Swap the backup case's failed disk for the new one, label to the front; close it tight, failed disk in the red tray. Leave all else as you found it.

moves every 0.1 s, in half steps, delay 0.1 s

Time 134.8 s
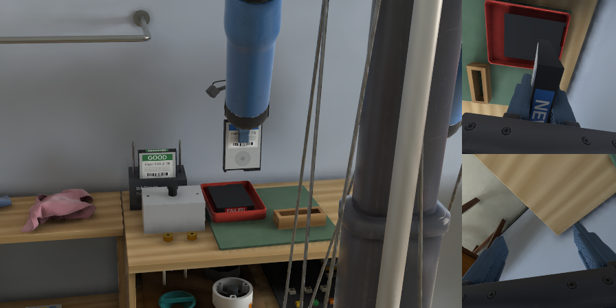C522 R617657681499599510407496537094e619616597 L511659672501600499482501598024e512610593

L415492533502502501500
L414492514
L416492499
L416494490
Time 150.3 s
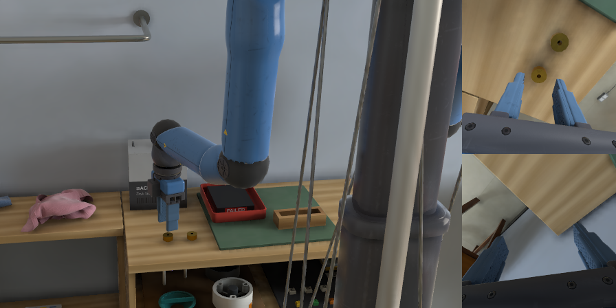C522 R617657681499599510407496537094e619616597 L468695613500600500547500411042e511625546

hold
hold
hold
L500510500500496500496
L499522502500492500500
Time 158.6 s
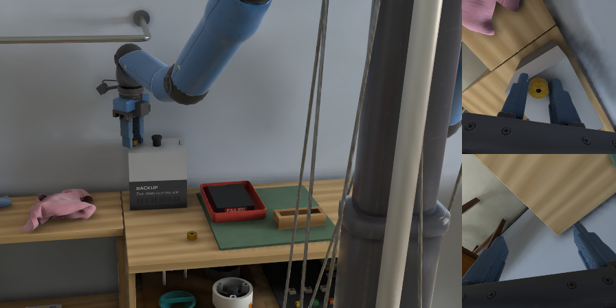C522 R617657681499599510407496537094e619616597 L440663666500600500548500588032e481600597

L500500500499390502500
L500500500499390502500
L500500500500390500500
L500500500500390500500
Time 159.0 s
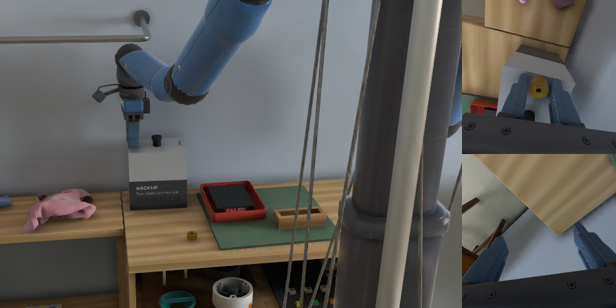C522 R617657681499599510407496537094e619616597 L440663666500600500466500594032e481599597

L500498500500390500500
L501498498500390500500
L501500498500390500500
L500500500500390500500
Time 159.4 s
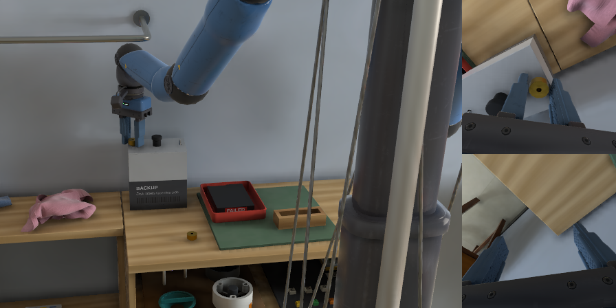C522 R617657681499599510407496537094e619616597 L440663666500600500407500537032e481599597

L500500500500390500500
L500498500500388500500
L500500500500388500500
L500500500500390500500
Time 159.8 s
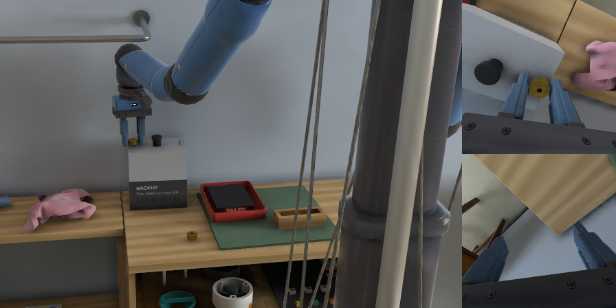C522 R617657681499599510407496537094e619616597 L440663666500600500411500454032e481599597

L501498498500390500500
L500498500500390500500
L500500500500390500500
L500500500500390500500
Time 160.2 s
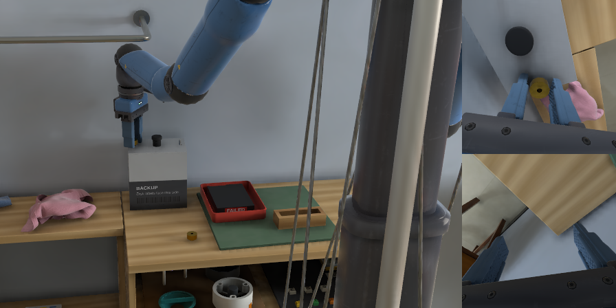C522 R617657681499599510407496537094e619616597 L440663666500600500475500403032e481599597

L501500498500390500500
L500500500500390500500
L500498500499398502500
L500498500499436502500
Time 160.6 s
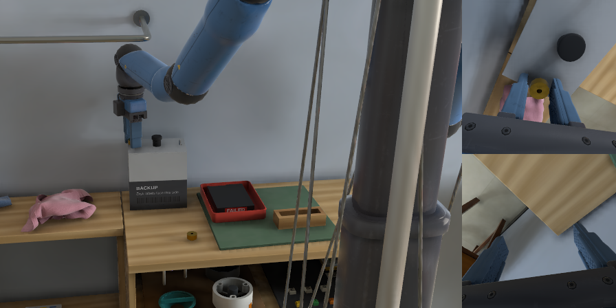C522 R617657681499599510407496537094e619616597 L440663666500600500556500417032e481599597

hold
hold
hold
L499500497502500501485
L499500497500502500500
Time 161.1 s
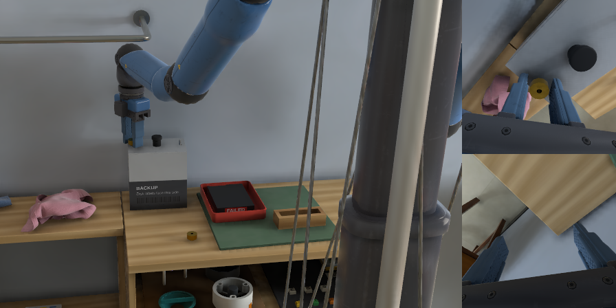C522 R617657681499599510407496537094e619616597 L440663666500600500570500429032e481599597

L499498497500506500500
L500498500500516500500
L500498500500552500500
L500498500500590500491
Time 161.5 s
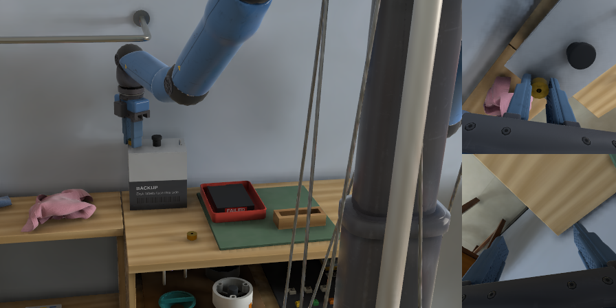C522 R617657681500599510407496537094e619616597 L440663666500600500566500425024e481600597

L500498500500606500500
L500498500500610500500
L500498500500612500500
L500498500500612500500
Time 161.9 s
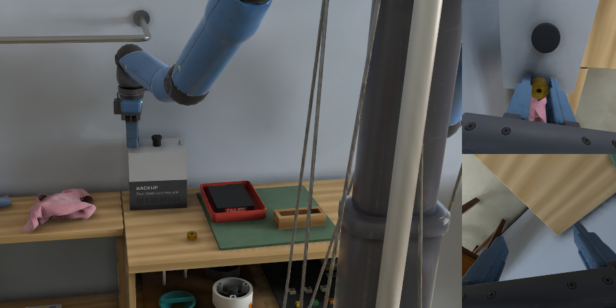C522 R617657681500599510407496537094e619616597 L440663666499600500496500400024e481600597

L501498498500610500500
L501498498498610499500
L501498498498610499500
L501498498500610500500
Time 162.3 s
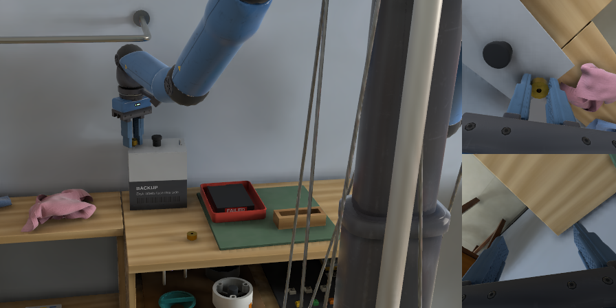C522 R617657681500599510407496537094e619616597 L440663666500600500422500437024e481600597

L501498498500610500500
L500498500500610500500
L500498500500610500500
L500498500500610500500
